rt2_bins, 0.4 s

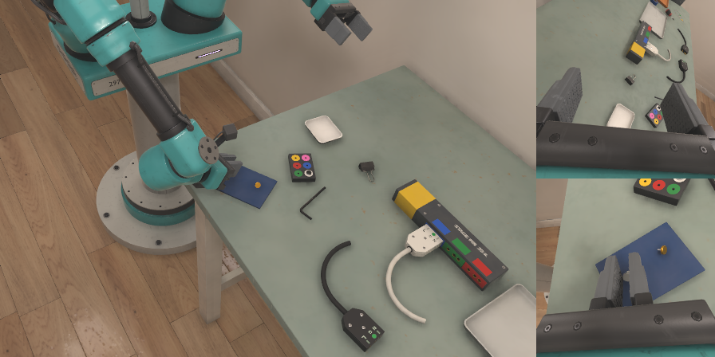R 609 -75 53, -11 82 -56, 99 12 -1, 12. L 523 298 224, 94 13 -31, 23 -92 32, 94. Camera 1218 -465 869, -50 41 -76, 55 83 9

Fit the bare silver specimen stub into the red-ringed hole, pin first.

0 136 160 139 81 127 141 230 128 128 128 128 128 128 0
